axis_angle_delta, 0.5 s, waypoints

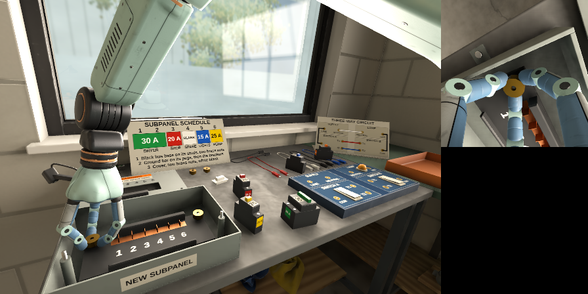R 426 359 28, -12 17 -98, 54 -81 -21, 18, tips 0 -17 146, 16 5 146, -14 9 146. Base. Camera 32 279 330, 86 -41 -30, -42 -91 5

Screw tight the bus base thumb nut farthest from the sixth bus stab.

position: 0.0 0.1 0.0; rotation: 0.02 0.01 1.00 12.2; gripper: 3.7; thumb: 0.0 -1.0 0.1; index: 0.9 0.7 0.0; middle: -0.9 0.5 0.1
